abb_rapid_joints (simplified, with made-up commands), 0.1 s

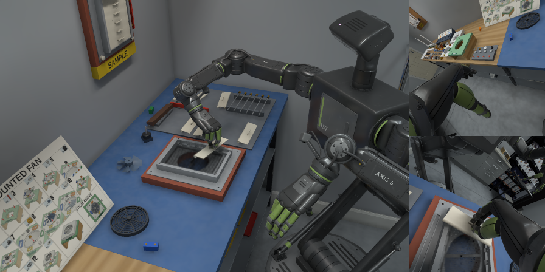R joints 93 65 -96 91 133 -86 -96, 407 -284 914, 2 10 -99, -47 88 8, 0, tips 15 40 124, 24 54 125, 6 54 125, -10 43 56, -22 41 51. L joints 95 66 -71 124 74 -88 57, 441 251 1033, 0 0 -100, -100 0 0, 96, tips 15 12 123, 21 -106 124, 4 -106 125, -13 -107 122, -28 -104 102. Torso joints 357. Base. Camera 885 783 1744, -32 -76 -56, -91 41 -3
T_ROB_R: MoveAbsJ [93.0,64.8,-96.5,90.8,133.0,-85.7,-96.3], v10, fine, tool0;
T_ROB_R: g_MoveTo 0.0;
T_ROB_R: Set_thumb [15.0,39.7,123.9];
T_ROB_R: Set_index [24.2,53.9,125.0];
T_ROB_R: Set_middle [6.0,54.1,125.3];
T_ROB_R: Set_ring [-9.8,42.9,55.7];
T_ROB_R: Set_little [-21.7,41.5,50.7];
T_ROB_L: MoveAbsJ [95.1,65.7,-71.3,124.4,73.6,-88.5,56.8], v10, fine, tool0;
T_ROB_L: g_MoveTo 96.0;
T_ROB_L: Set_thumb [15.1,12.0,123.1];
T_ROB_L: Set_index [21.1,-105.7,124.2];
T_ROB_L: Set_middle [4.0,-106.2,125.3];
T_ROB_L: Set_ring [-12.5,-106.9,121.5];
T_ROB_L: Set_little [-28.1,-104.4,102.2];
Set_torso [356.7];
Set_base [0.0,0.0,0.0];

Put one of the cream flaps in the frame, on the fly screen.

T_ROB_R: MoveAbsJ [91.0,57.9,-95.2,88.7,134.2,-90.4,-102.6], v300, fine, tool0;
T_ROB_R: Set_thumb [16.1,53.1,119.2];
T_ROB_R: Set_index [22.0,48.1,122.6];
T_ROB_R: Set_middle [5.3,47.2,122.2];
T_ROB_R: Set_ring [-9.9,43.2,55.5];
T_ROB_R: Set_little [-21.3,41.5,50.7];
T_ROB_L: MoveAbsJ [95.2,65.7,-71.3,124.5,73.6,-88.5,56.8], v10, fine, tool0;
Set_base [-0.2,0.0,0.0];
